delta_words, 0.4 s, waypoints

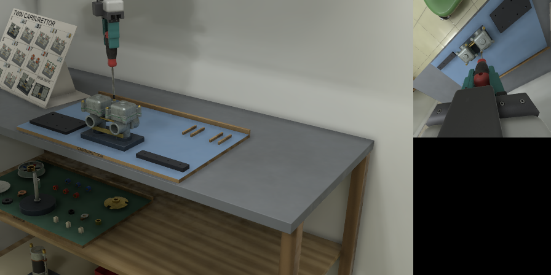R -260 406 1622, 0 100 0, -47 0 88, 31. Base. Camera 705, 1 39 92, 100 -2 0

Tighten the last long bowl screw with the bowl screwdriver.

R up 4 near 1 ccw 18 close 10 B500500500
